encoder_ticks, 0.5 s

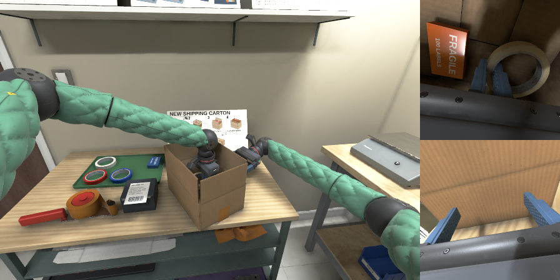R joints 67 30 -68 66 146 -93 90, 862 -82 98, -56 80 -20, 82 57 0, 108. L joints 109 22 -124 95 107 -63 9, 807 27 43, -1 0 -100, 82 58 0, 12. Torso joints 602. Base. Camera 159 0 572, 90 2 -44, 2 -100 0
2815,2389,1274,2796,3710,990,3069,108,3287,2294,635,3125,3264,1333,2150,12,602,0,0,2048

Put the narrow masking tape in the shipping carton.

2815,2389,1274,2795,3710,990,3069,108,3273,2291,629,3124,3246,1347,2158,32,602,0,0,2048
